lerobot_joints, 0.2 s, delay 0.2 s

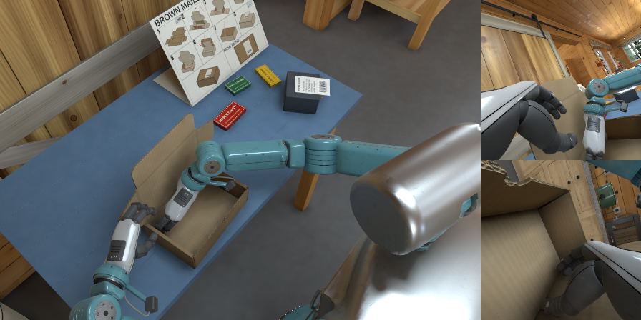R joints 70 -2 -61 58 68 -57 -64, 585 111 847, 40 8 -91, -20 98 0, 55, tips 15 12 124, 21 82 125, 4 82 125. L joints 34 20 14 104 87 -82 -27, 522 206 1025, 18 -71 -68, -57 49 -66, 38, tips 15 -20 124, 21 -73 125, 4 -73 125. Torso joints 260. Base. Camera 151 387 1823, 35 -45 -82, -77 -64 3
{"right_j1.pos": 69.7, "right_j2.pos": -2.0, "right_j3.pos": -61.4, "right_j4.pos": 58.2, "right_j5.pos": 67.9, "right_j6.pos": -56.7, "right_j7.pos": -64.0, "right_grip.pos": 58, "right_thumb_x.pos": 15.2, "right_thumb_y.pos": 11.7, "right_thumb_z.pos": 124.3, "right_index_x.pos": 21.3, "right_index_y.pos": 82.0, "right_index_z.pos": 125.5, "right_middle_x.pos": 4.2, "right_middle_y.pos": 82.0, "right_middle_z.pos": 124.9, "left_j1.pos": 34.3, "left_j2.pos": 20.5, "left_j3.pos": 14.4, "left_j4.pos": 103.9, "left_j5.pos": 87.5, "left_j6.pos": -82.3, "left_j7.pos": -26.5, "left_grip.pos": 40, "left_thumb_x.pos": 15.3, "left_thumb_y.pos": -20.2, "left_thumb_z.pos": 123.8, "left_index_x.pos": 20.8, "left_index_y.pos": -73.3, "left_index_z.pos": 125.4, "left_middle_x.pos": 3.9, "left_middle_y.pos": -73.5, "left_middle_z.pos": 125.1, "t1.pos": 260.3, "forward.pos": 0.0, "left.pos": 0.0, "turn_left.pos": 0.0}

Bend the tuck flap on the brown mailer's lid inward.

{"right_j1.pos": 68.2, "right_j2.pos": 6.7, "right_j3.pos": -65.5, "right_j4.pos": 72.6, "right_j5.pos": 62.2, "right_j6.pos": -55.7, "right_j7.pos": -47.2, "right_grip.pos": 57, "right_thumb_x.pos": 15.8, "right_thumb_y.pos": 11.5, "right_thumb_z.pos": 124.3, "right_index_x.pos": 21.4, "right_index_y.pos": 81.9, "right_index_z.pos": 125.5, "right_middle_x.pos": 3.5, "right_middle_y.pos": 82.9, "right_middle_z.pos": 125.6, "left_j1.pos": 42.8, "left_j2.pos": 18.0, "left_j3.pos": 12.3, "left_j4.pos": 95.7, "left_j5.pos": 84.8, "left_j6.pos": -78.1, "left_j7.pos": -11.8, "left_grip.pos": 40, "left_thumb_x.pos": 15.4, "left_thumb_y.pos": -19.9, "left_thumb_z.pos": 123.9, "left_index_x.pos": 20.7, "left_index_y.pos": -72.8, "left_index_z.pos": 124.7, "left_middle_x.pos": 3.9, "left_middle_y.pos": -73.7, "left_middle_z.pos": 125.1, "t1.pos": 259.8, "forward.pos": 0.1, "left.pos": 0.0, "turn_left.pos": 0.0}
